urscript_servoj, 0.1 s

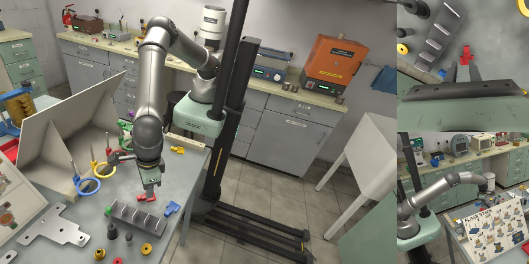R joints -68 57 40 78 -40 59 73, 18 622 54, 0 0 -100, 68 -73 0, 26. Torso joints 569. Base. Camera -189 986 591, 18 -79 -58, -94 -32 14
servoj([-1.1940, 1.0026, 0.7060, 1.3656, -0.6938, 1.0212, 1.2821])
rq_move(195)
set_torso([0.569])
set_base([0.000, 0.000, 0.0000])

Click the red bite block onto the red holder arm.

servoj([-1.1780, 1.0197, 0.7035, 1.3172, -0.6873, 1.0453, 1.2350])
